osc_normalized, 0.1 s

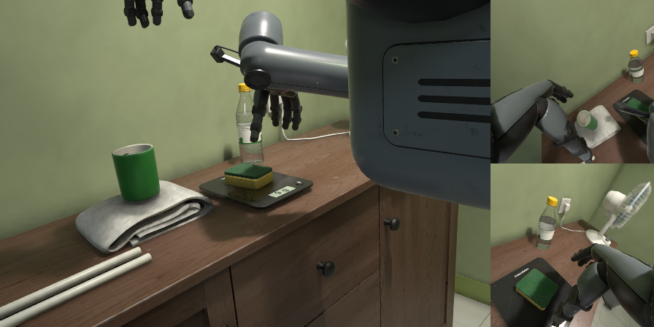R 598 -250 145, 21 6 -97, 30 -95 0, 96, tips 17 -13 122, 29 106 123, 6 107 125, -18 107 121. L 604 -52 384, 0 0 -100, -100 0 0, 96, tips 17 13 122, 29 -106 123, 6 -107 125, -18 -107 121. Camera -27 343 342, 73 -61 -30, -66 -74 -11

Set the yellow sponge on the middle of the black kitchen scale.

[-0.056, -0.017, 0.037, 0.000, 0.000, 0.000, -1.00, 0.000, 0.000, 0.000, 0.000, 0.000, 0.000, 0.000, 0.000, 0.000, 0.000, 0.000, 0.000, 0.000, 0.000, 0.000, 0.000, 0.000, 0.000, -1.00, 0.000, 0.000, 0.000, 0.000, 0.000, 0.000, 0.000, 0.000, 0.000, 0.000, 0.000, 0.000]
